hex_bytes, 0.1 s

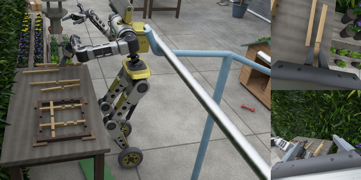R -426 746 2038, -60 7 -80, -79 6 60, 110. L -453 994 1842, -47 88 -11, -22 0 97, 15. Base. Camera 1047, 4 54 84, 100 -8 0

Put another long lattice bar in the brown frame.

8008008008008008000008546C47E27958028C1FFF800800800
